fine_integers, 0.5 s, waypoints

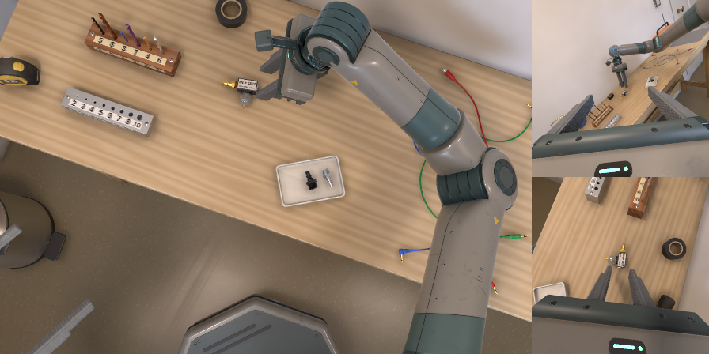R 662 -332 920, 21 31 -93, 82 -57 0, 40. L 485 75 1135, 32 -92 -23, -89 -20 -41, 128. Camera 385 -187 1836, 13 -7 -99, -44 -90 1
66158,-33163,91951,-25925,-13469,-4995,4018,48537,7452,113489,14338,-15985,15592,12800

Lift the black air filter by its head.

66687,-32530,87951,-25931,-13470,-5005,4018,48534,7407,113458,14328,-15985,15608,12800
